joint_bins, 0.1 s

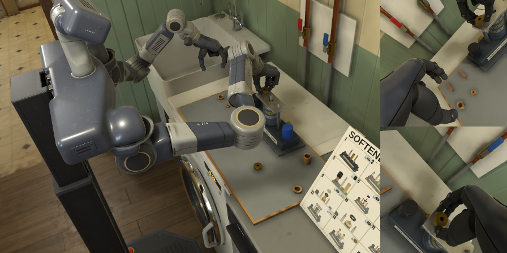R joints 6 85 -77 67 55 -74 46, 614 50 1028, 0 0 -100, 96 27 0, 21, tips 14 29 124, 24 65 126, 6 65 125, -10 40 61, -21 40 55. L joints 53 63 -48 105 56 -98 13, 505 252 1065, 0 0 -100, -97 26 0, 60, tips 15 -9 124, 24 -84 125, 7 -85 126, -10 -40 66, -21 -40 59. Torso joints 588. Base. Camera 44 -940 1839, 20 74 -64, 92 -37 -15

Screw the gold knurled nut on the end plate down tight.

113 129 127 115 117 106 166 17 126 125 129 128 131 129 128 129 129 128 128 129 128 128 128 128 128 128 128 128 128 128 160 128 128 128 128 128 128 128 128 128 128 128 128 128 128 128 128 128 128 128
